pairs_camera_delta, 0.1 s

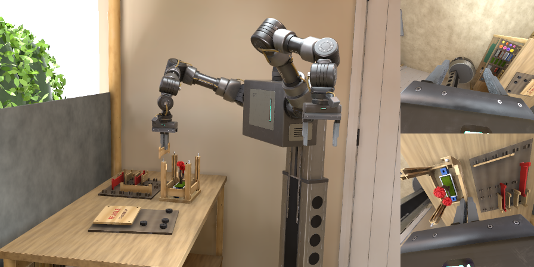R -166 63 2142, -3 99 15, -97 -6 22, 5. L 375 26 1439, -1 99 15, -100 -2 7, 80. Base. Camera 618, 2 -99 -15

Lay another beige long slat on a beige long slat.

R: position x=+21 y=+0 z=-10 rotation rx=+0.2 ry=+0.4 rz=-0.4 grip=-5 | L: position x=+0 y=+0 z=-1 rotation rx=+0.1 ry=-0.1 rz=+0.1
